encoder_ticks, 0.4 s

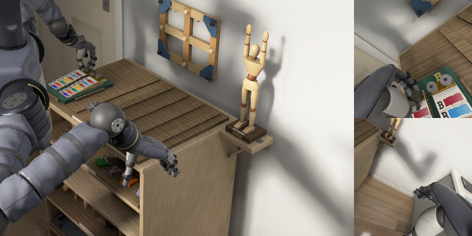R joints 107 108 -82 137 -83 74 -169, 340 -360 257, 0 0 -100, 94 34 0, 96, tips 15 -12 123, 21 106 124, 4 106 125, -13 107 122, -28 104 102. L joints 11 126 -69 123 4 -19 128, 285 580 75, 0 0 -100, -81 -58 1, 13, tips 15 -33 124, 24 -62 125, 6 -59 124, -10 -40 64, -21 -39 57. Torso joints 642. Base. Camera 126 -1454 1109, 21 82 -53, 97 -23 4
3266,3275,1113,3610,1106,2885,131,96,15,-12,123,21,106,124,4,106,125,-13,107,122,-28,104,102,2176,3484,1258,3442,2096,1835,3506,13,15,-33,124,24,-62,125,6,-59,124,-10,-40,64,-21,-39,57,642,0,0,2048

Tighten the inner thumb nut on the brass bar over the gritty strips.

3265,3273,1111,3608,1105,2883,130,96,15,-12,123,21,106,124,4,106,125,-13,107,122,-28,104,102,2275,3467,1192,3394,1979,1964,3441,0,19,-69,107,21,-44,118,5,-44,117,-10,-40,59,-20,-39,55,642,0,0,2048
